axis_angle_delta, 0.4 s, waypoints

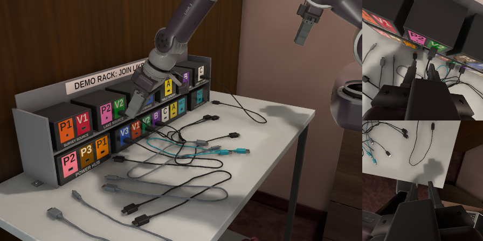R 332 -299 293, 27 11 -96, 35 -94 -1, 29. L 621 269 153, 48 10 -87, 21 -98 1, 32. Base. Camera 38 977 490, 48 -79 -38, -85 -52 1

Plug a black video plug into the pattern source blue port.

right position: 0.0 0.0 0.0; rotation: -0.17 0.98 0.00 0.1
left position: 0.1 3.2 -10.5; rotation: 0.14 -0.33 0.93 7.6
base: 0.0 0.0 0.0
